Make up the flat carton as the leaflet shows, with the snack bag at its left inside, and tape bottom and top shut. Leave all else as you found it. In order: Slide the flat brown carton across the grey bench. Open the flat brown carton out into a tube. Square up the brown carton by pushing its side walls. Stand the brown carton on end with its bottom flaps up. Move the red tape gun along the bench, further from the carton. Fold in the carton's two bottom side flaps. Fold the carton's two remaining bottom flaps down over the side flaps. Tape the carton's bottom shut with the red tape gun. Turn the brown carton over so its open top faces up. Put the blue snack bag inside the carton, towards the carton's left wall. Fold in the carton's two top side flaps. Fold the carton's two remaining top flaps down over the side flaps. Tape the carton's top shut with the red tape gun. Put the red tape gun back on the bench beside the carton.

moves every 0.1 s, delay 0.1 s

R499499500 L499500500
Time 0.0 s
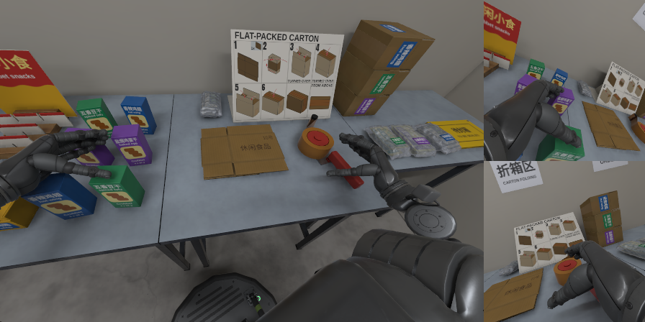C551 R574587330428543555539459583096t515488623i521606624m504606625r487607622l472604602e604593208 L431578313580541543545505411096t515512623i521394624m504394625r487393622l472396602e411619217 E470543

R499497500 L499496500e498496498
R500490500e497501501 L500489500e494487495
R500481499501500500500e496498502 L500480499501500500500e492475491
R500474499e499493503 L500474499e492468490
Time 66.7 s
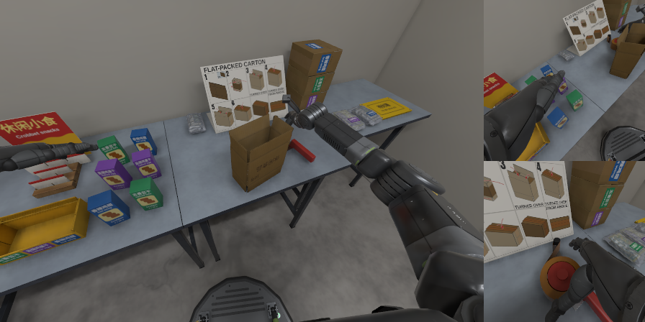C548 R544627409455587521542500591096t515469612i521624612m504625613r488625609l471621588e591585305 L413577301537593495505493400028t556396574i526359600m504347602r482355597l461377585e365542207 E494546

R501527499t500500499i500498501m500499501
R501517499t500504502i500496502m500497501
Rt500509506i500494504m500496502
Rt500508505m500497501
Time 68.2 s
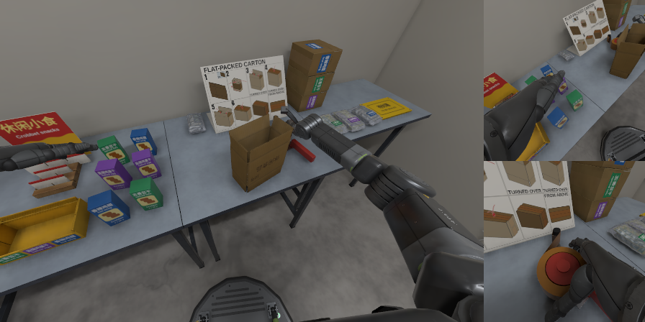C548 R544635409454586521542500591096t515470612i521624613m504624614r488625610l471620589e590587305 L413577301537593495505493400028t556396574i526359600m504347602r482355597l461377585e366542207 E494546

Ri500494504m500495504r500495504l501497503
Rt500502501i500494504m500495504r500496503l501497503
Ri500494504m500495504r500495503l500496504
Rt500502501i500495503m500494503r500495503l500496504
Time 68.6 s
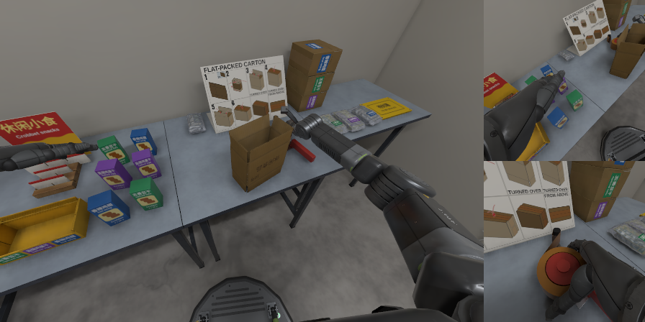C548 R544635409454586521542500591096t515475615i521616618m504617620r488618615l472616593e590587305 L413577301537593495505493400028t556396574i526359600m504347602r482355597l461377585e366542207 E494546

Rt500503502i500494503m500494503r500495503l500495504
Rt500504502i500499500m500494503r500496503l500495504
Rt500504503m500495503r500496503l500496503
Rt500504502m500495502r500495503l500496503
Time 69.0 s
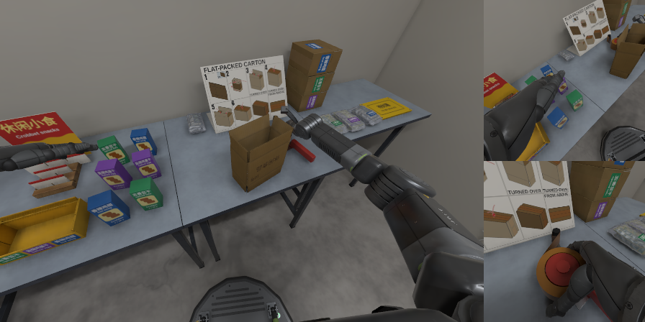C548 R544635409454586521542500591096t515479618i521612620m504610624r488612619l472610598e590587305 L413577301537593495505493400028t556396574i526359600m504347602r482355597l461377585e366542207 E494546

Rt500504502i500502499m500495501r500494502l500494504
Rt500505503m500495500r500494501l500494504
Rm500501500r500495500l500495503
Rt500503502r500494500
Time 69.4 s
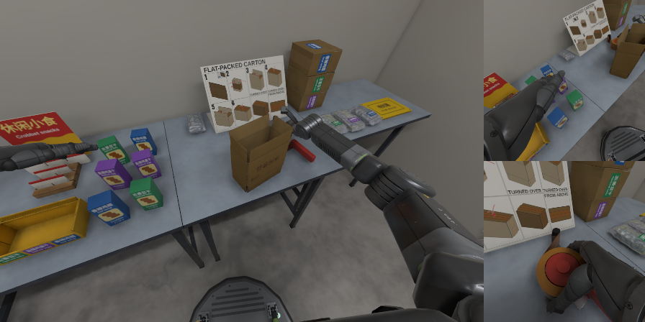C548 R544635409454587521542500591096t515483621i521614619m504606625r488605621l472603603e590587305 L413577301537593495505493400028t556396574i526359600m504347602r482355597l461377585e366542207 E494546

Rt500512503i500495502m500494501r499500500l501500500
Rt500524504i500489504m500488501r500502500l500501499
Rt500533504i499484505m500485502r500501501
R501500500m500484501r500499501
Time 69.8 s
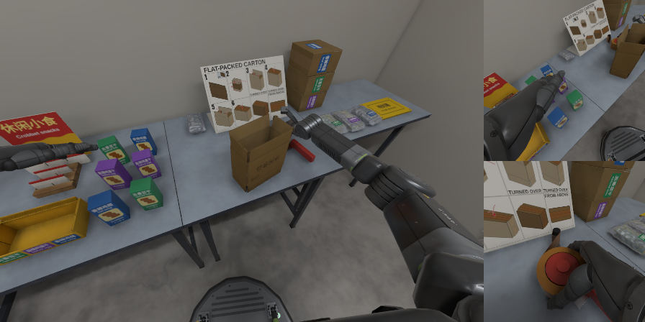C548 R544635409455586521542500591096t516491623i521611620m504607625r488605621l472602604e590587305 L413577301537593495505493400028t556396574i526359600m504347602r482355597l461377585e366542207 E494546

Rt500531504i499478507m500476500r500494501l500499500
R501500500t500532504i499477507m500475500r500495501l500498501
hold
Ri499479506m500479500
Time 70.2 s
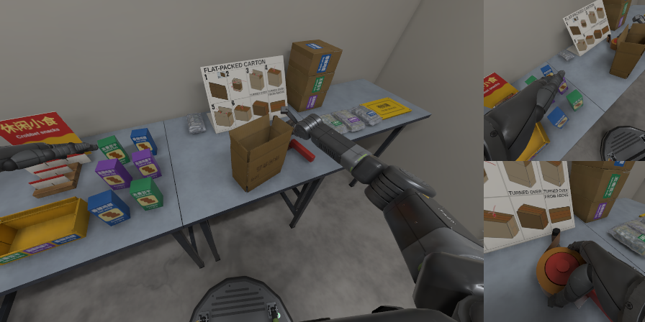C548 R544634409455586522542499591096t515488623i521610622m504605625r487602622l473597606e590587305 L413577301537593495505493400028t556396574i526359600m504347602r482355597l461377585e366542208 E494546

hold
R501499500t500538505i499480506r500499500
R501492500
R501483500
R501474498
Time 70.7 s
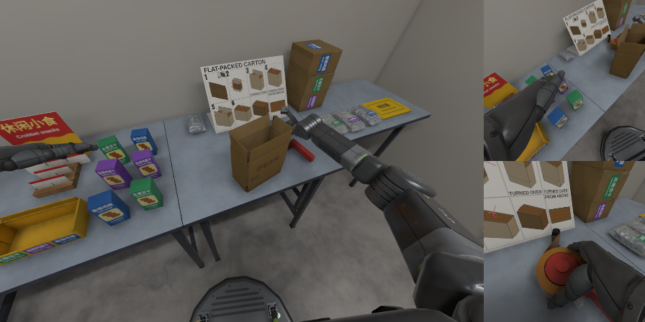C548 R544633409455587521543500590096t515487622i521612621m503605625r487602622l473596606e590587305 L413577301537593495505493400028t556396574i526359600m504347602r482355597l461377585e366542207 E494546

R501468494500500500500
R502463488
R502462485
R502475488
